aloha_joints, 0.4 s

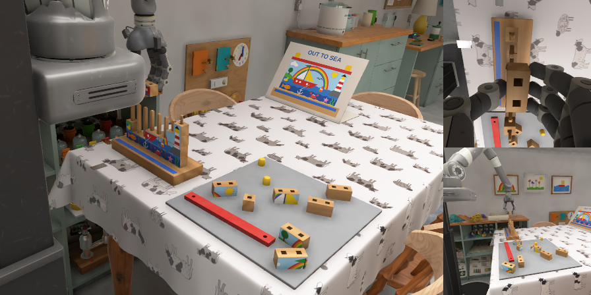R joints -49 38 -12 111 2 35 22, 463 316 245, 5 0 -100, 100 -2 5, 25, tips 0 -25 176, 30 24 178, 0 23 178, -30 23 178. Torso joints 936. Base. Camera -275 -646 612, 68 59 -43, 68 -73 8
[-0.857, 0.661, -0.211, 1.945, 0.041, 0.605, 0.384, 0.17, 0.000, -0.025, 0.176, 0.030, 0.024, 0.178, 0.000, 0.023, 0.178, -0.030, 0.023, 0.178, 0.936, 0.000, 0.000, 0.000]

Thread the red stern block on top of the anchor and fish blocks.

[-0.880, 0.670, -0.202, 1.935, 0.047, 0.606, 0.405, 0.06, 0.000, -0.017, 0.173, 0.030, 0.019, 0.176, 0.000, 0.018, 0.176, -0.030, 0.019, 0.177, 0.936, 0.000, 0.000, 0.000]
